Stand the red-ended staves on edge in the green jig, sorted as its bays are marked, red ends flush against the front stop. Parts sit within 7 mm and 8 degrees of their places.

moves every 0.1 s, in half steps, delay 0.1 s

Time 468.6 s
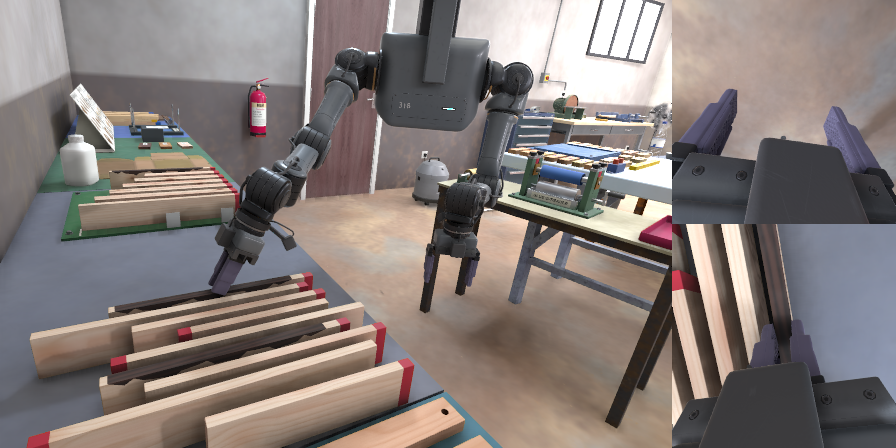C520 R447599420459588478453500588017e484546521 L578615474500600500400500507094e620575553

R495470502
R488444515
R480426531
R470420547
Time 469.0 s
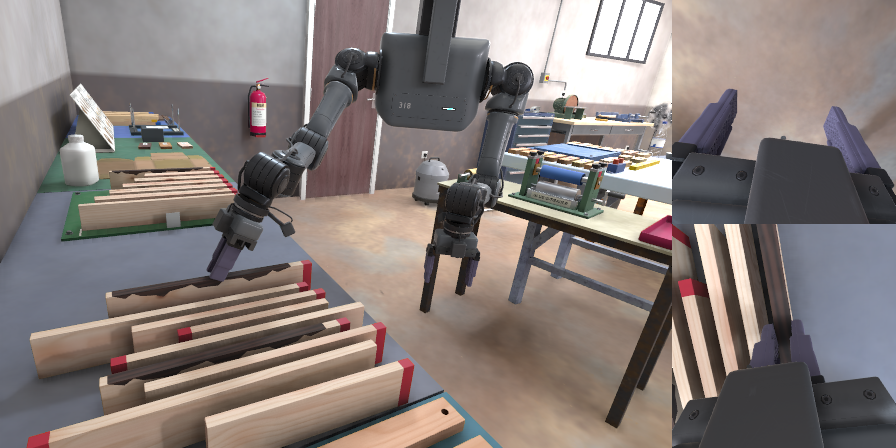C520 R446590423459588478453500588017e482546523 L578615474500600500400500507094e620575553

R465424560
R458438574500500500500
R451456582
R447474587
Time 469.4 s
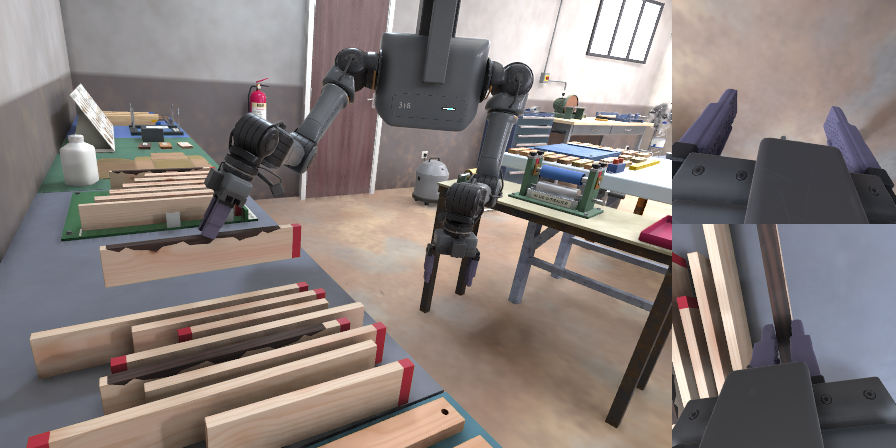C520 R438575437459588478453500588017e474552533 L578615474500600500400500507094e620575553

R446488589
R446498589
R447500587
R447500587
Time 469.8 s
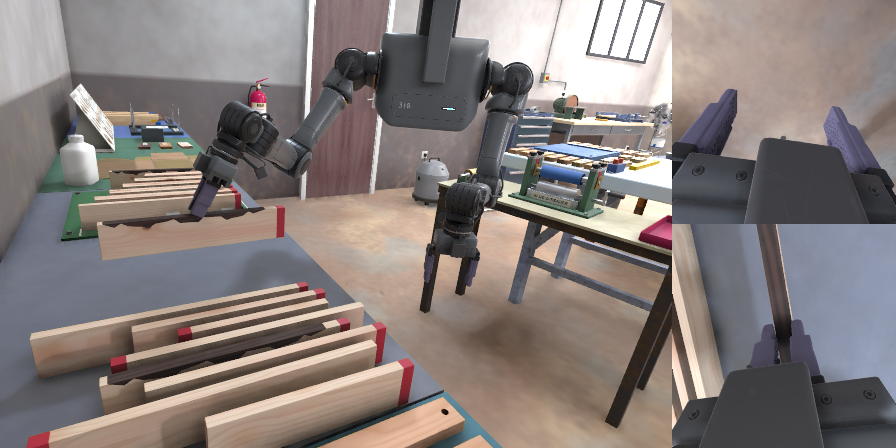C520 R426573456459588478453500588017e470559547 L578615474500600500400500507094e620575553

R444500588
R445500586
R445500586
R446500584
